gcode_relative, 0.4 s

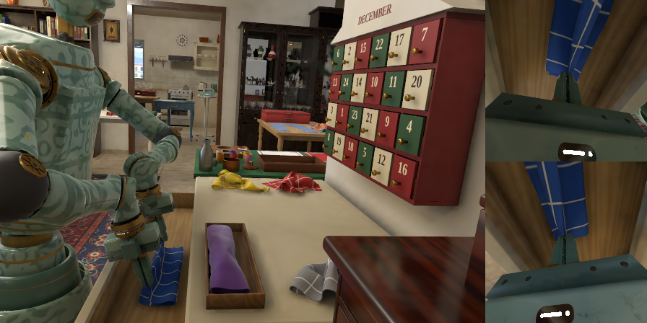R 373 -243 680, 28 -1 -96, 96 0 28, 3. L 383 -17 679, 28 -1 -96, -96 1 -28, 3. Base. Camera 481 -964 1118, 12 97 -21, 99 -11 6

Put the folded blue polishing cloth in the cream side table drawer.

T1 G91 G1 X-11.4 Y0.9 Z-20.1 A0.1 B-1.2 C0.4 S6.1
T2 G91 G1 X-10.5 Y0.5 Z-20.3 A0.0 B-1.1 C0.0 S5.2
